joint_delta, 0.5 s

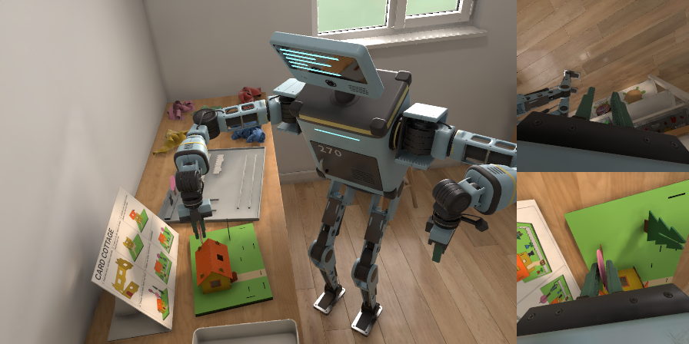R joints 114 49 -98 84 -88 69 -13, 593 -300 86, 14 15 -98, -74 67 0, 14. L joints 125 93 -97 132 -89 92 -51, 331 417 152, 0 0 -100, 100 0 0, 30. Torso joints 418. Base. Camera 1228 553 1036, -62 -54 -57, -60 79 -10

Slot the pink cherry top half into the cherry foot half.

R553536528536524569506515 L500500500501500500501500 B500500500
